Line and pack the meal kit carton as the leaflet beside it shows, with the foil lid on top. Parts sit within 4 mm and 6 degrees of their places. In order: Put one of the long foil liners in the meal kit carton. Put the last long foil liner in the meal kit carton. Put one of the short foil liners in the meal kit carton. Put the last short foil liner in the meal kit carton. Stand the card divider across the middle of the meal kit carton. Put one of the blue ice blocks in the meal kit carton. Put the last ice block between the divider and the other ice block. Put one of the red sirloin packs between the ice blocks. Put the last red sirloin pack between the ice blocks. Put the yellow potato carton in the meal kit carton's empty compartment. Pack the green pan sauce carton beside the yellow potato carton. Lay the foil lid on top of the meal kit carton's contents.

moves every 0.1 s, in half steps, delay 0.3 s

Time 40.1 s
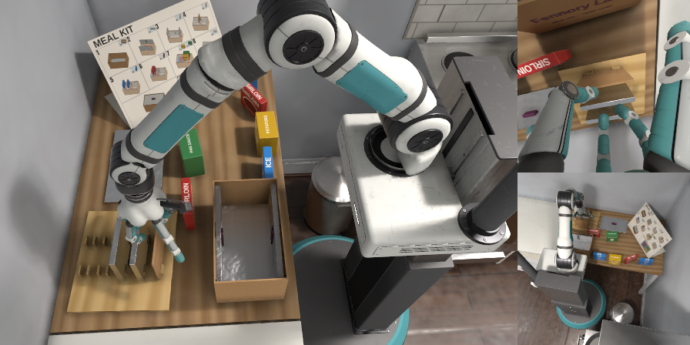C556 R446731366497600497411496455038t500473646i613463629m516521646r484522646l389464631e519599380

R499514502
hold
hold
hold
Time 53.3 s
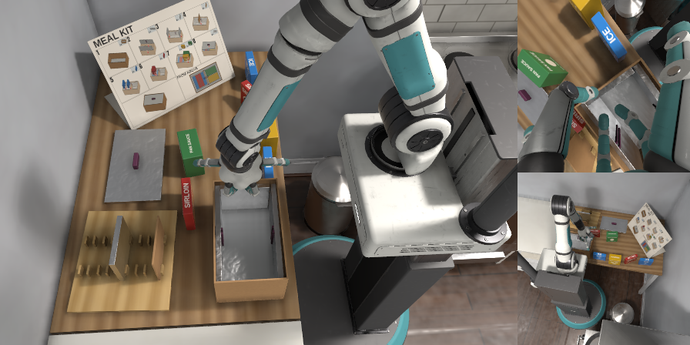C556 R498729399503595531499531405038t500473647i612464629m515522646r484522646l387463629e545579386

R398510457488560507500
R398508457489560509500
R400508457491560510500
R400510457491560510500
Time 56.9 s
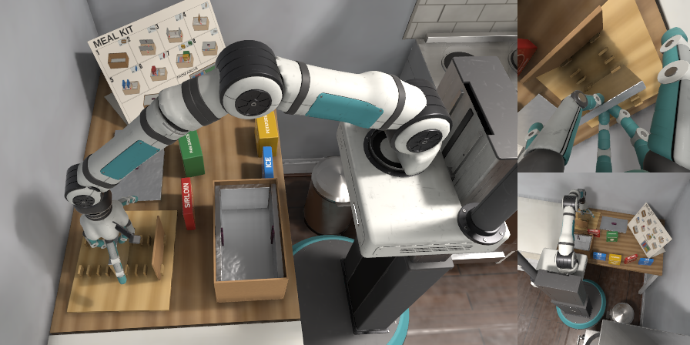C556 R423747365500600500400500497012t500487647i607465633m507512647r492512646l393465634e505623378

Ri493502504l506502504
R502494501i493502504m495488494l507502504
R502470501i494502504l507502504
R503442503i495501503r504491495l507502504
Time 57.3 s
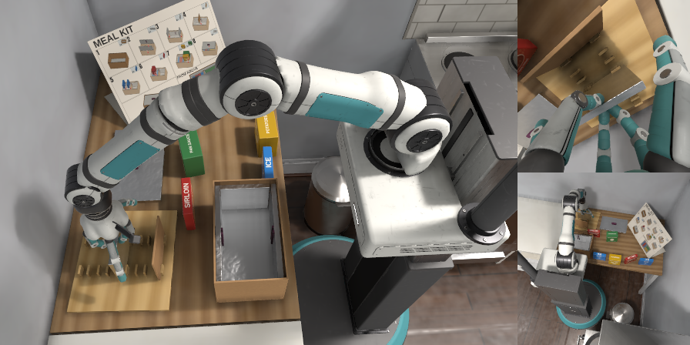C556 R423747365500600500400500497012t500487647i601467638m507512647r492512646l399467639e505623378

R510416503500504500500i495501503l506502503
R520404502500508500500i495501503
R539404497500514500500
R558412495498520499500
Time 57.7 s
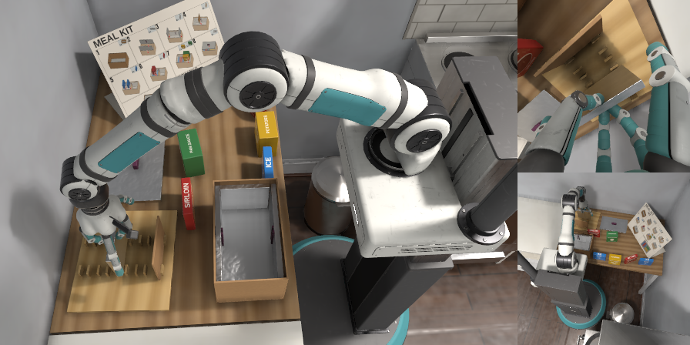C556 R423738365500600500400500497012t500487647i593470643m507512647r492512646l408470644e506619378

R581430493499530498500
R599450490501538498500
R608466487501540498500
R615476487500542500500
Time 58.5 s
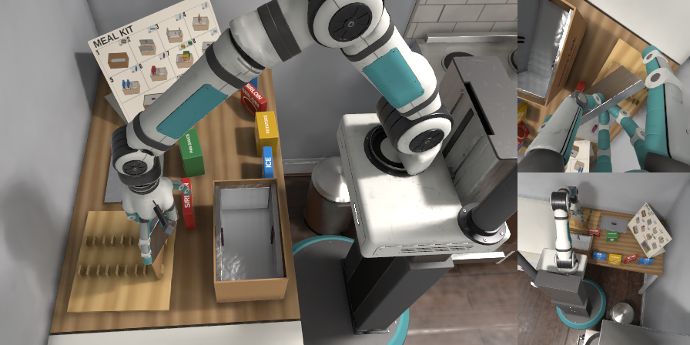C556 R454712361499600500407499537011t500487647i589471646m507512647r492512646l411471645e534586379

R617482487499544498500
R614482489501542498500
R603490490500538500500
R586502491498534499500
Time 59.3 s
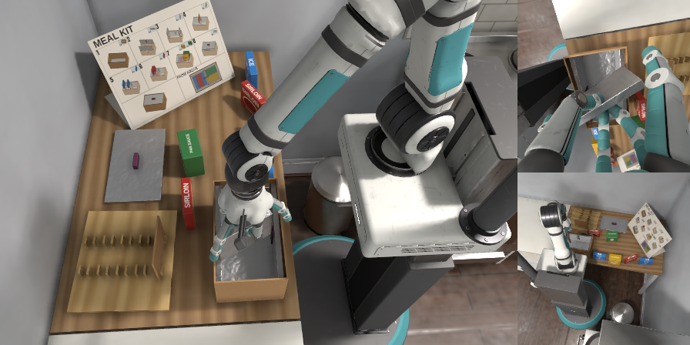C556 R505707355499600500450500587011t500487647i589471646m507512647r492512646l411471645e569571384

Rt500513492m497488494
hold
Ri503500498l494498497
Ri504499497m498491496l493498496
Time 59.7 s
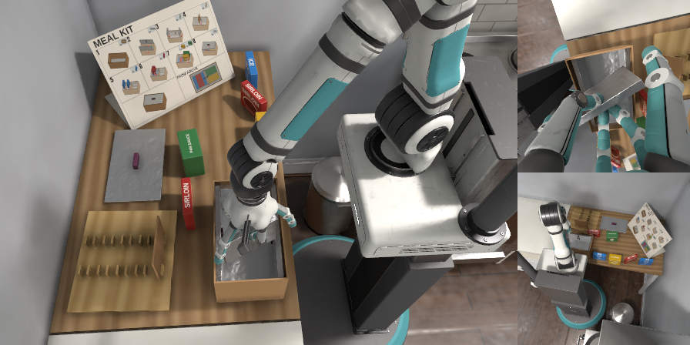C556 R506711355500600500452500588011t500487647i589471646m507512647r492512646l411471645e567571383

Ri506498497l493498496
Ri507498496l493498496
Ri507498496m497491495l493498496
Rl493498496
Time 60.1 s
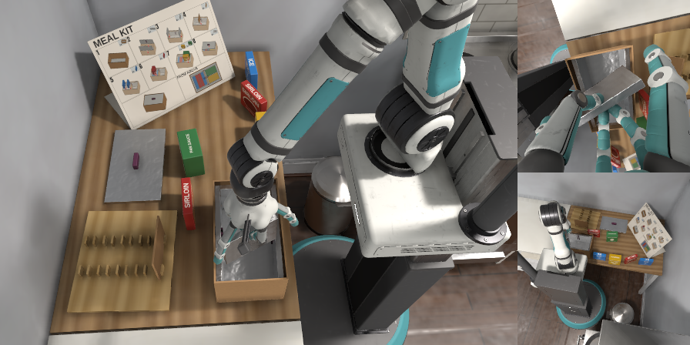C556 R506711355500600500452500587012t500487647i592470644m508512647r492512646l406469642e567571383

Ri505498497m497492496r502491496l495499496
Ri505498497l497499497
hold
hold
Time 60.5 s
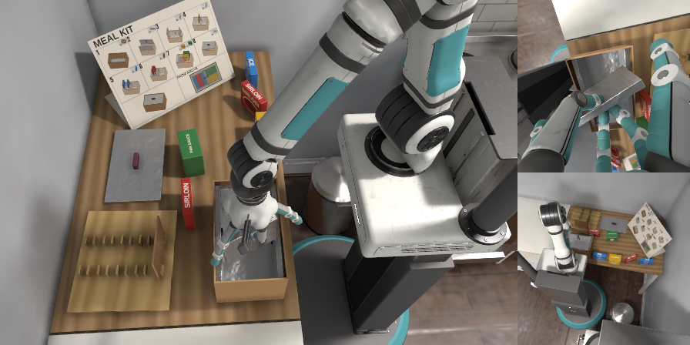C556 R506711355500600500452500587012t500487647i599468640m508512647r492512646l398467638e567571383

Ri502499498l494498495
Ri502499498l494498495
Rl494498495
Ri502500498l496499497
Ri502500498
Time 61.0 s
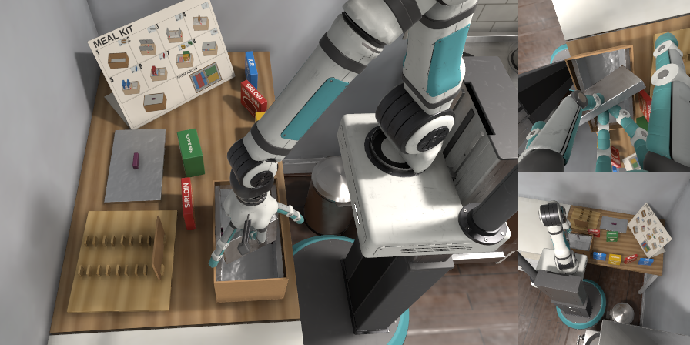C556 R506711355500600500452500587012t500487647i603466637m507512647r492512646l395466635e567571383

Ri503499497
Ri504499496
hold
hold
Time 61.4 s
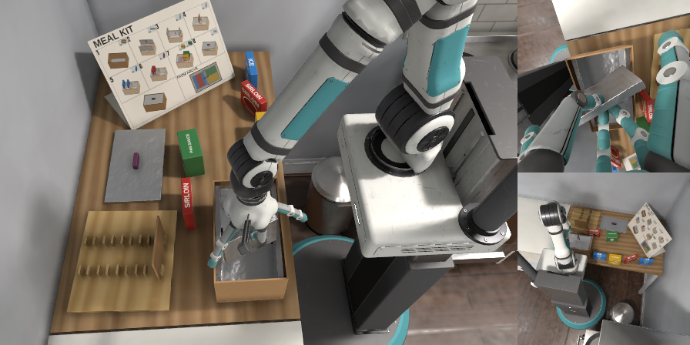C556 R506711355500600500452500587012t500487647i606466634m507512647r492512646l389464630e567571383

R504516501499498504500
R506534500498498506500
R504550499499504504500
R502558501498514501500
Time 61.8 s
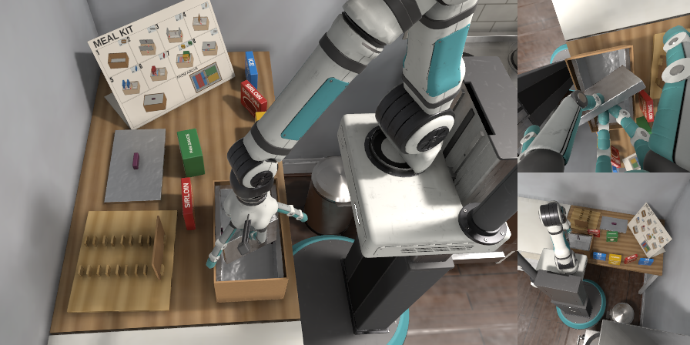C556 R506711355500600500452500587012t500487647i609465631m507512647r492512646l388464630e567571383

R501550498496532499500
R501540496492548498500
R504542493486550498500
R505546491482542497500
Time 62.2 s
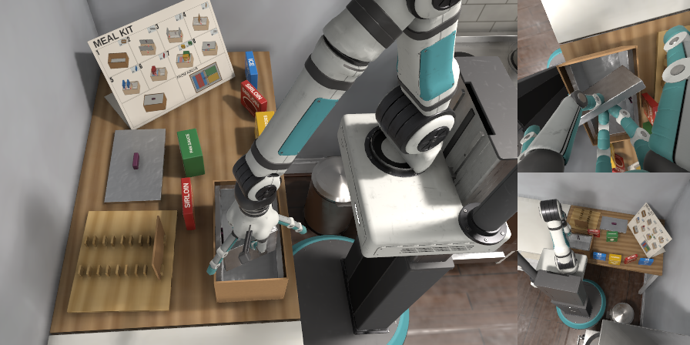C556 R506721354497600499455500589012t500487647i609465631m507512647r492512646l388464630e559574379

R502542492482524497500
R502536494484506499500
R503532497483500501500
R503530497481500501500
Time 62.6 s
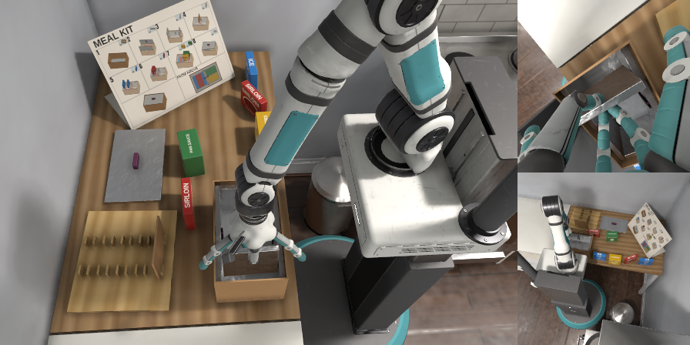C556 R507733352499599489491511599012t500487647i609465631m507512647r492512646l388464630e549578376

R501530496482500499500
R501534496482500499500
R501532498481500501500
R500522500
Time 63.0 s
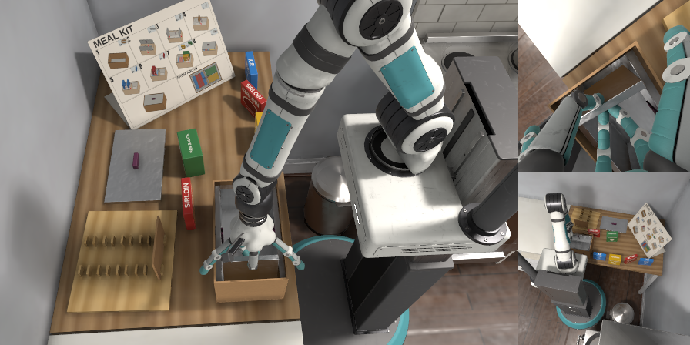C556 R507740350499597476492524597012t500487647i609465631m507512647r492512646l388464630e540582376

R502510501
R502502501
R501500502
hold
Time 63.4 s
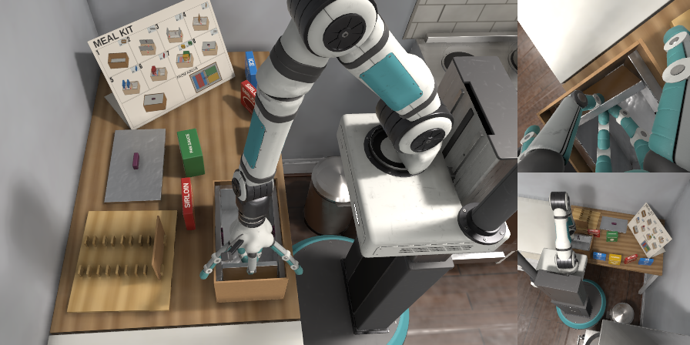C556 R507747349500594467492533594012t500487647i609465631m507512647r492512646l388464630e531588377

R501498502498500499500
hold
hold
Rt500508496i501499499m498495498r501494498
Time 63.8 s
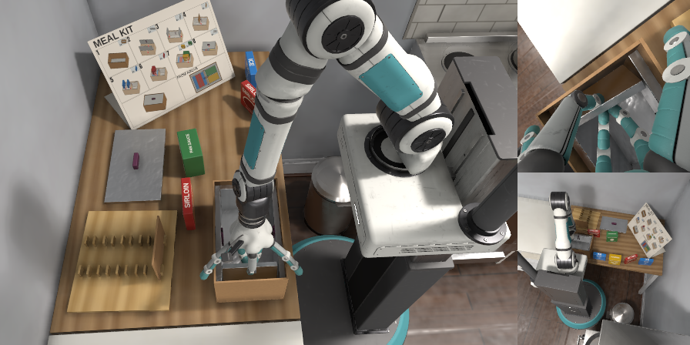C556 R507747349499594467492533594012t500487647i609465631m507512647r492512646l388464630e531589376

Rt500501500i501500500m500499500r500499500
Rt500499500i500501500m501500500r500501500
Ri499500501m501500500
Rt500500499m501501499r499501499
Rt500499499
Rt500496500m503504500r497503500
Rt500491500i502500499m506506500r495506501l499500500
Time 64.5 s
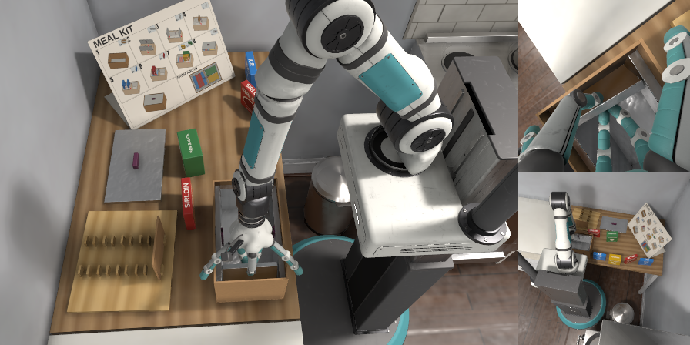C556 R507747349500594466493534594015t500485647i609465631m508513648r491513647l388464630e531589377

Rt500490500m507508500r493508501
Rt500492500
Ri502499499r497504500
Rr499501500
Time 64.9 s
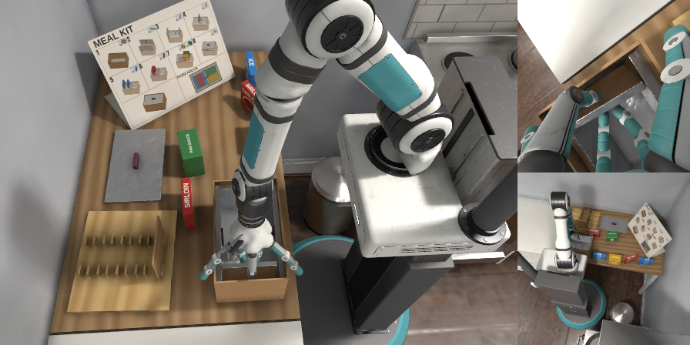C556 R507747349500594466493534594026t500479647i610464631m512517647r488517646l387464629e531589377

R503496503494500500500m501500500
R503492503482500499500l500499500
R503486503471500498500
R502482499469500499500
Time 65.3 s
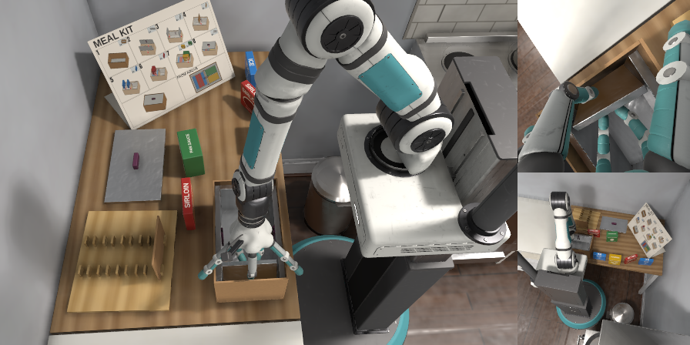C556 R507747349500594466492534594038t500473647i613463629m516522647r484522647l387464629e531589377

R502482494473500500500
R503484490477500499500
R503488489484500499500
R502490486492500500500
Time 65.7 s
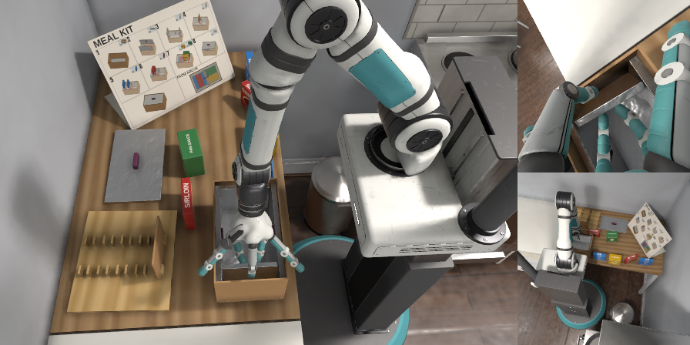C556 R507744348501585448493552585038t500473647i613463629m516522647r484522647l387463629e528590383

R503492482
R504496480
R503498482
R503496490
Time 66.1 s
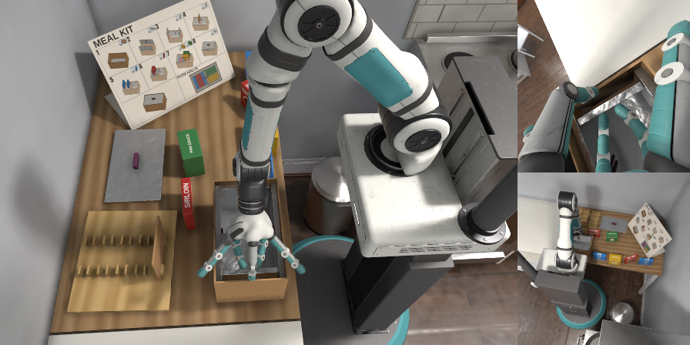C556 R507741344501580440493560579038t500473647i613463629m516522647r484522647l387463629e526592385

R503488497504500499500
R504468499516500501500
R504452501527500502500
R503456505530500503500
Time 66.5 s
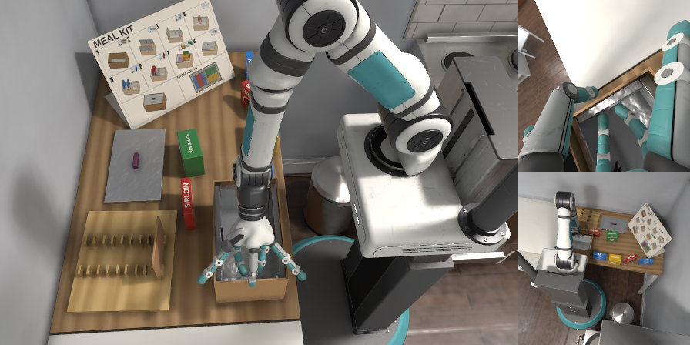C556 R507741341501580440494560580038t500473647i613463629m516522647r484522647l387463629e527591382

R502464507530500503500
R500468508529500502500
R498480506516500501500
R499492504506500500500
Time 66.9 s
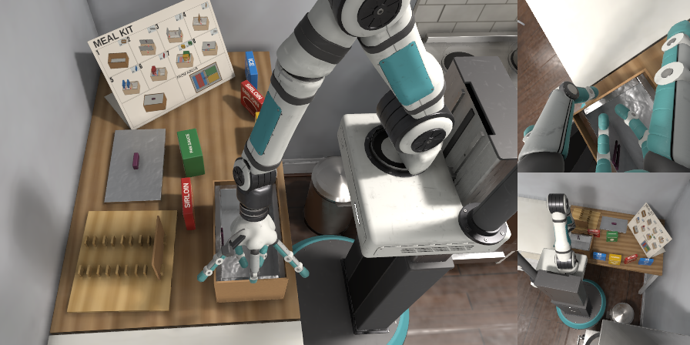C556 R508733341500589455493545589038t500473647i613463629m516522647r484522647l387463629e541582379

hold
hold
hold
R481502509504484501500t500504500m498497500r502498500
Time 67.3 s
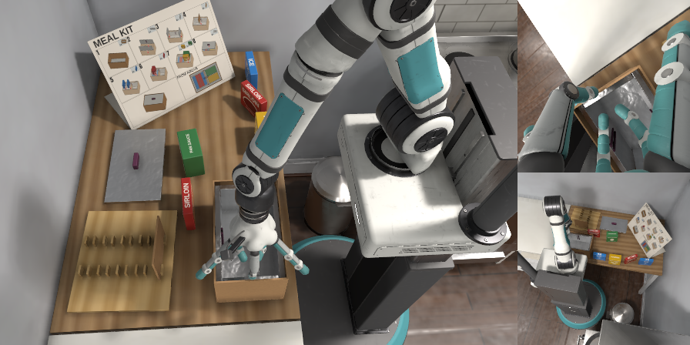C556 R507729343499595467492532594038t500473647i613463629m516522647r484522647l387463629e549578378

R457506518510466501500t500502499m499498499r501499499
R432510525516450503500t500505498i499500501m497496498r503496498l501501501
R417512533521438506500t500503500i499500500m498498500r502498500l500501500
R405514538522430511500t500501500m499499500r501500500
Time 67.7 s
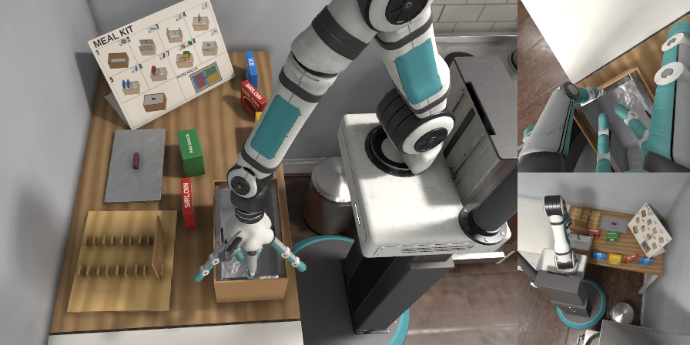C556 R504729344501595470484530594035t500475647i613463629m515521647r485521647l387463629e547578378

R395516541523422515500t500504498i499501501m498497499r502498499l502501502
R390516546523416520500t500500501i503499497m499499500r501499500l499499499
R390516546520414525500t500502500i503499497m499499500l500499500
R397516544515418526500t500504498i501500499m498497498r502497498l503501502
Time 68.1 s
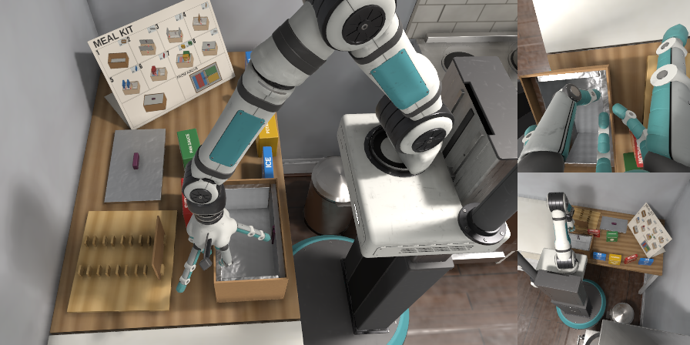C556 R487732350507599484445517582030t500478646i610464632m514519646r486519646l388464630e536585376

R406514540511426524500t500499500i504499497m501501500r499501500l500500499
R425510534506440521500m501501501r499500501
R446508525503456518500i504499496
R470504516501474511500i502499498l499500500
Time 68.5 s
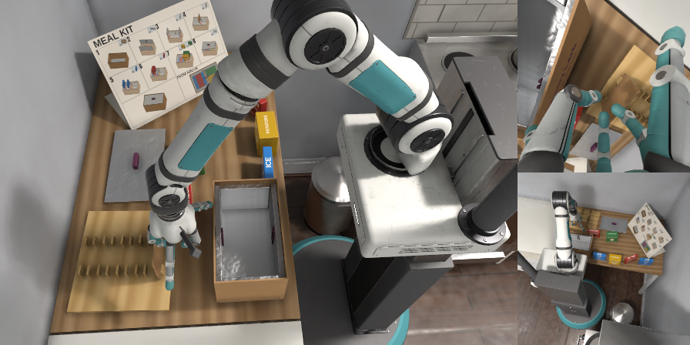C556 R460737361493600501404493526023t500482645i608465633m512516645r488517645l390464631e526593376

R489500507501490504500l499500500
R501498502499498502500
R504498501
hold
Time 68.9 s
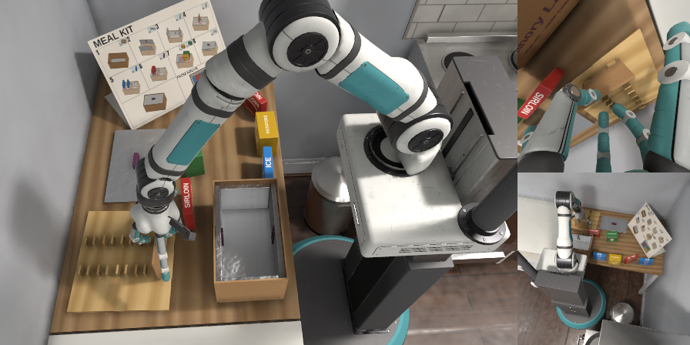C556 R449739365483599499401483497028t500478646i613463629m513518647r487518646l387463629e522597378

hold
R501512502
R501526502
R501532502
R502530501
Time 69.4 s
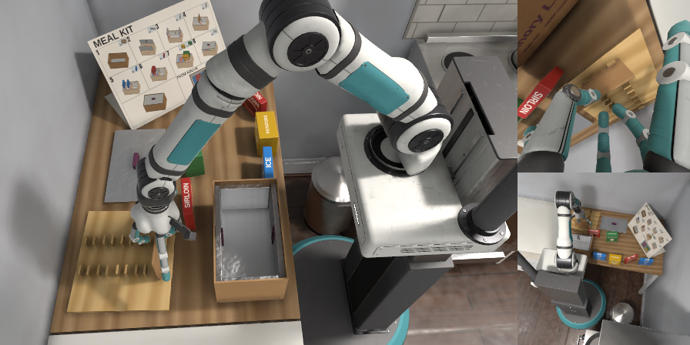C556 R449739365483598499402483497028t500478646i613463629m513518647r487518646l387464629e522597378

R504522501
R501514502
R501506502
hold
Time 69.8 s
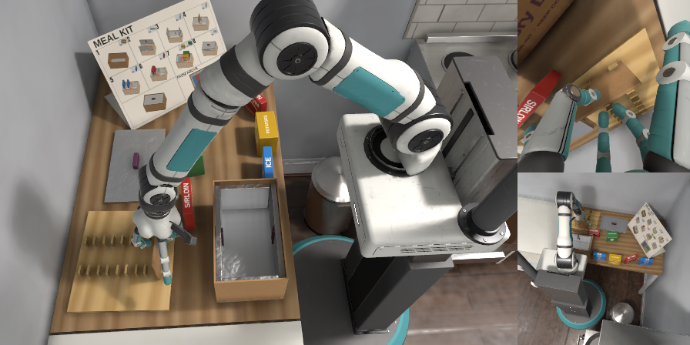C556 R449746365483599499401483497028t500478646i613463629m513518647r487518646l387464629e518601378

hold
hold
Rt500505500m498498500r502498500
hold
Rt500505500r502498500
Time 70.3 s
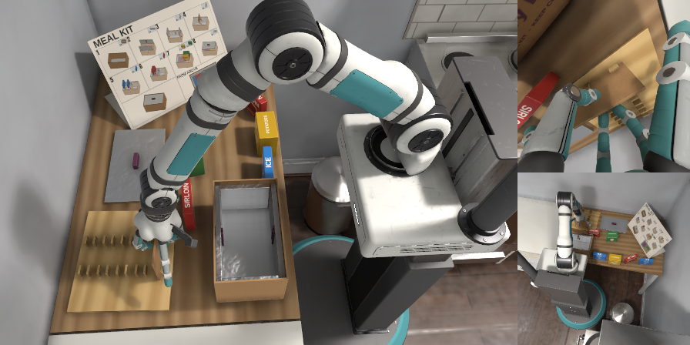C556 R449748365483599499402483497028t500478646i613463629m513518647r487518646l387464629e517602377

Rt500505499m498498500r502498500
Rt500505499m499498500r502498500
Rt500505499m499498500r502498500
Rt500505499m499498500r501498500
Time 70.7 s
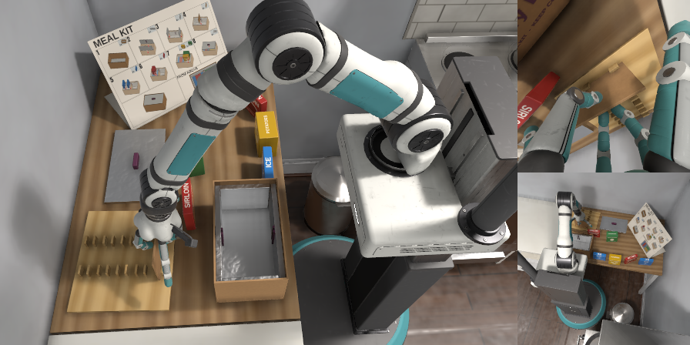C556 R449748365483599499402483497021t500483646i613463629m511516647r488516647l387464629e517602377

Rt500505499m498498500r501498500
Rt500506498m498498500r501498500
Rt500506498m498498500r501498500
Rt500507497
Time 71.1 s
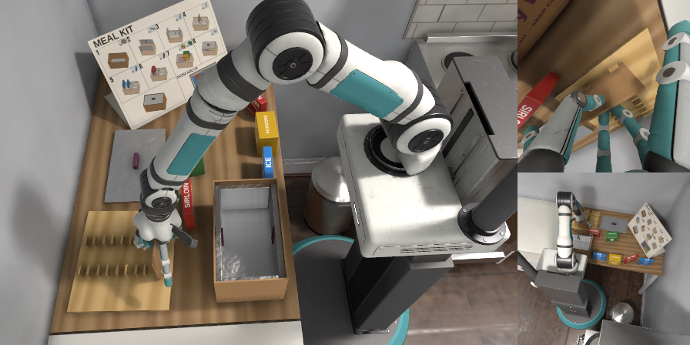C556 R449748365483599499402483497013t500490645i613463629m510514647r490514647l387464629e517602377

Rt500507497m499498500r501498500
Rt500507497m499496499r502497499
R501496502t500507496m499495498r502496499
R501490502m499494498r502495498
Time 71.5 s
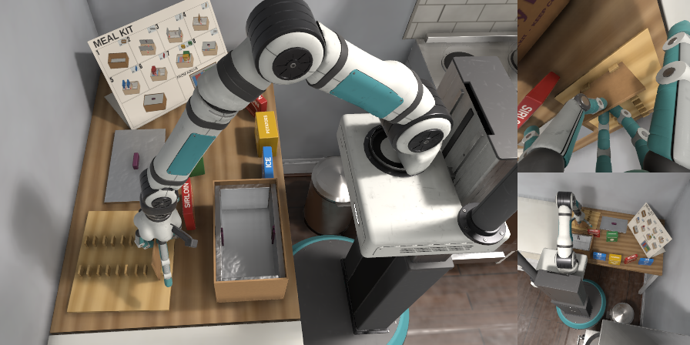C556 R449748365483599499402483497008t500495644i613463629m509513647r491513647l387464629e517602377

R503468503m500494497r502494497
R503442503m500493497r501494497
R503418503
R508406502500504500500
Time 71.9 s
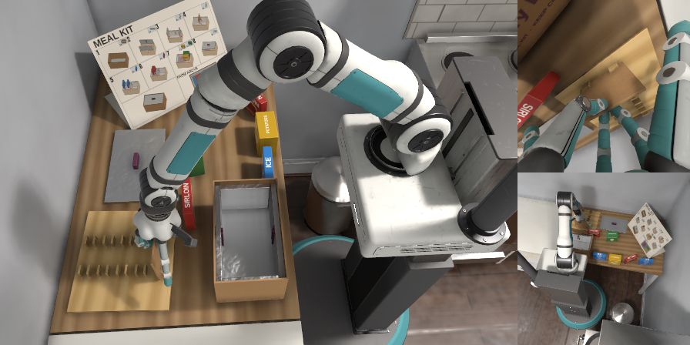C556 R449746365483599499402483497007t500496644i613463629m509513648r491513648l387464629e517602378

R518402503500514500500
R534406504500526500500
R556420507502544499500
R579440507502560499500
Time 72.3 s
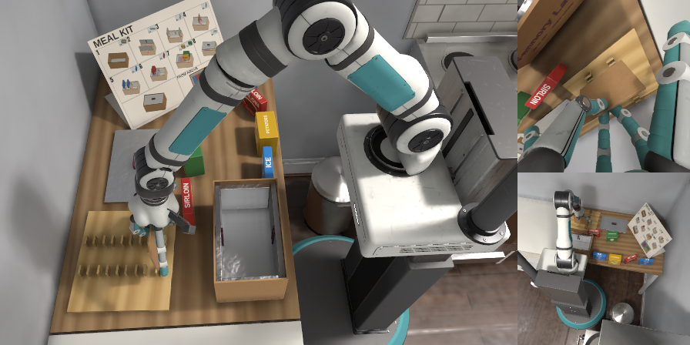C556 R450728365482598500402482500007t500496644i613463629m509512647r491513647l387464629e527592379

R589464508501570498500
R593482509501574498500
R595492510501578496500
R601498512501582496500
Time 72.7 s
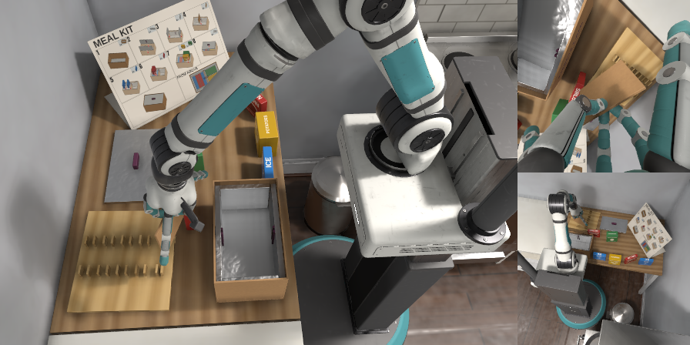C556 R464712367483598507408482536007t500496644i613463629m509512647r491513647l387464629e543580381

R607500512501588496500
R611500513501590496500
R595504512501576498500
R569510508501554498500
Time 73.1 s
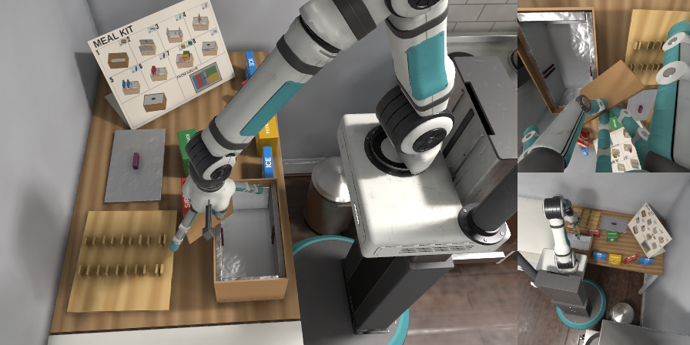C556 R486711369493599516446483582007t500496644i613463629m509512647r491513647l387464629e555575381

R536516505501530498500
R511520503
R501520502499502498500
R499516502
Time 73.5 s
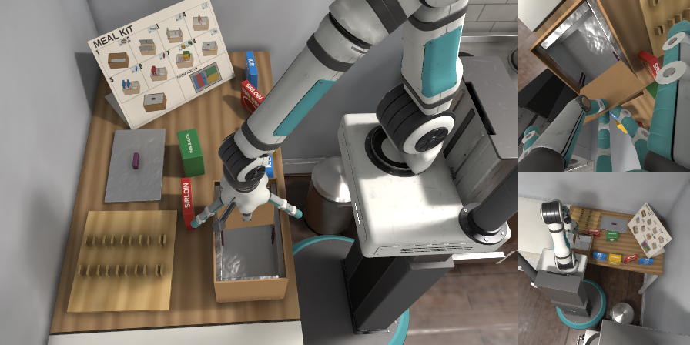C556 R504713371502598518492483598007t500496644i613463629m509512647r491513647l387464629e563572383

R501508502
hold
hold
hold
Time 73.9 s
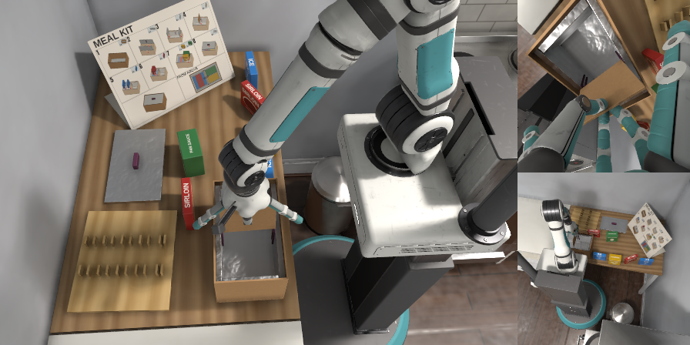C556 R504717371504598517494483598007t500496644i613463629m509512647r491513647l387464629e559573382

hold
R501500502
hold
hold
R499498502506502502500
